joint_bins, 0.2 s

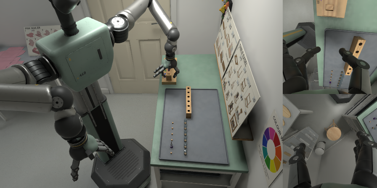R joints 138 43 -131 112 -73 29 61, 488 -273 424, 0 0 -100, 0 100 0, 126, tips 0 -75 145, 23 74 147, 0 74 147, -23 74 147. L joints 71 112 -105 128 -62 -12 -40, 189 495 164, -5 -3 -100, 79 61 -6, 48, tips 0 33 145, 23 -103 129, 0 -32 146, -23 -101 131. Torso joints 930. Base. Camera 932 -333 1114, -57 43 -70, 69 71 -12

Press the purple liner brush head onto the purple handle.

128 128 128 128 128 128 128 255 128 128 128 128 128 128 128 128 128 128 128 128 127 99 127 128 129 121 155 97 128 128 128 128 128 128 128 128 128 128 128 128 128 128 128 128
